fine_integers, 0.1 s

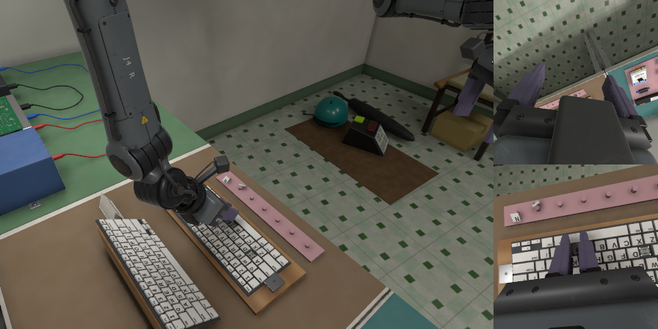R 189 -365 27, -1 66 -75, 100 1 0, 15. L 462 9 248, 1 -10 -100, 77 -63 7, 94. Base. Camera 595 -657 569, -59 50 -63, 63 77 2
18862,-36471,2735,-17862,-18116,-6801,1517,46234,932,24782,27567,13062,-500,9400,0,0,0

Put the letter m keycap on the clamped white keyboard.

18833,-36435,2548,-17892,-18093,-6807,1139,46220,925,24780,27564,13061,-508,9400,-12,-1,0
